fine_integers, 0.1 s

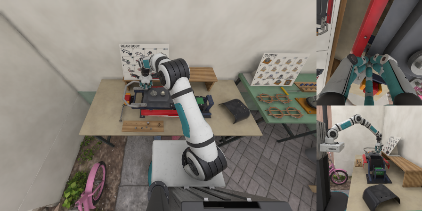R 671 297 198, 3 5 -100, -89 46 -1, 18, tips 0 -17 147, 16 -6 147, 10 14 146, -11 14 147, -17 -6 146. Base. Head 0 57. Camera 13 189 906, 54 0 -84, 0 -100 0
67091,29672,19775,-16025,26360,403,1837,0,-1696,14656,1614,-554,14659,1013,1367,14616,-1080,1388,14653,-1709,-559,14611,0,0,0,13,9957

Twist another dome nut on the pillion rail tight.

67074,29688,19761,-15997,26374,402,1451,0,-1396,14656,1316,-446,14659,813,1168,14616,-881,1188,14654,-1509,-458,14610,6,6,2,8,9959
